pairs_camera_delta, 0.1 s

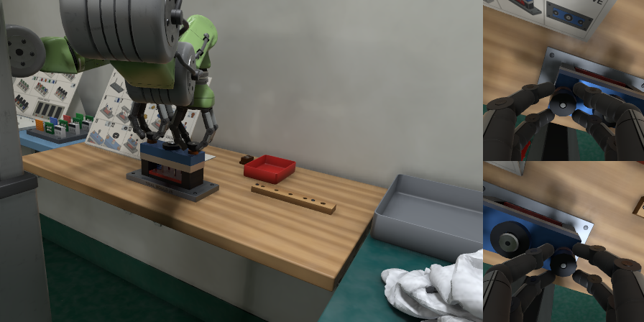R -119 -44 921, -7 95 32, 99 11 -13, 21, tips 19 -18 147, 18 18 146, -18 18 147, -18 -18 147. L -238 -74 988, -7 95 32, 97 14 -21, 20, tips 18 18 147, 18 -18 147, -18 -18 147, -18 19 146. Base. Camera 388, 7 -95 -32

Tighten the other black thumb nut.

R: position x=+0 y=+0 z=+1 rotation rx=+0.2 ry=-1.6 rz=-0.5 grip=+1 thumb thumb_x=+0 thumb_y=-1 thumb_z=+0 index index_x=+0 index_y=+0 index_z=+0 middle middle_x=+0 middle_y=+0 middle_z=+0 ring ring_x=+0 ring_y=+0 ring_z=+0 | L: position x=+0 y=+1 z=+1 rotation rx=+0.5 ry=-1.4 rz=-0.7 grip=-1 thumb thumb_x=+0 thumb_y=+0 thumb_z=+0 index index_x=+0 index_y=+0 index_z=+0 middle middle_x=+0 middle_y=+0 middle_z=+0 ring ring_x=+0 ring_y=+0 ring_z=+0 | base forward=+0 left=+0 turn_left=+0.0
